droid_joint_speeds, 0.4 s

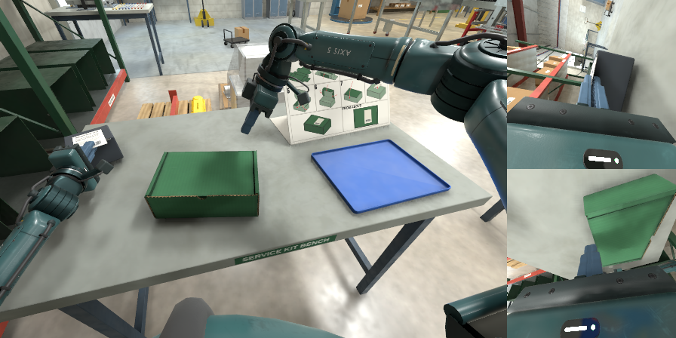R joints 102 31 -100 70 -64 70 -41, 591 -119 950, 10 40 -91, -97 24 0, 0. L joints 31 32 -28 84 -19 -21 -30, 697 292 887, 100 -3 -4, -5 -2 -100, 4. Torso joints 314. Base. Camera 114 -19 1249, 72 -18 -67, -24 -97 0

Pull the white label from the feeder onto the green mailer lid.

[0.00, -0.01, 0.00, -0.01, 0.00, 0.00, -0.01, 1.00, -0.26, 0.43, -0.12, 0.84, 0.33, -0.24, 0.01, 0.83, 0.000, 0.000, 0.000, 0.000]
